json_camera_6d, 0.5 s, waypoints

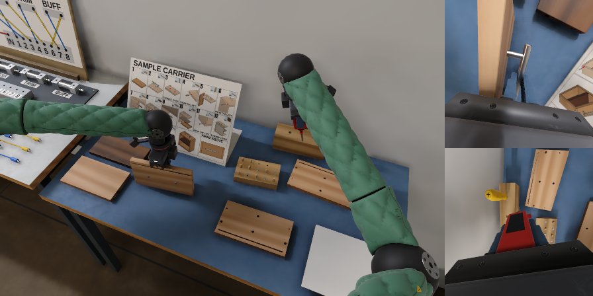R 236 -94 978, 25 47 84, -5 88 -48, 42. L -189 72 1089, 0 68 74, 25 -71 65, 11. Base. Camera 931, 0 -65 -76
{"right": {"position": [0.236, -0.094, 0.978], "rotation": [0.966, -0.083, -0.245, -0.046, 0.878, -0.477], "gripper": 0.042}, "left": {"position": [-0.189, 0.072, 1.089], "rotation": [-0.968, -0.183, 0.169, 0.249, -0.714, 0.655], "gripper": 0.011}, "base": [0.000, 0.000, 0.000]}

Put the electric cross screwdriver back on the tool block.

{"right": {"position": [0.248, -0.169, 1.042], "rotation": [0.948, 0.248, -0.201, -0.319, 0.730, -0.604], "gripper": 0.032}, "left": {"position": [-0.190, 0.072, 1.089], "rotation": [-0.968, -0.183, 0.172, 0.251, -0.714, 0.654], "gripper": 0.000}, "base": [0.000, 0.000, 0.000]}
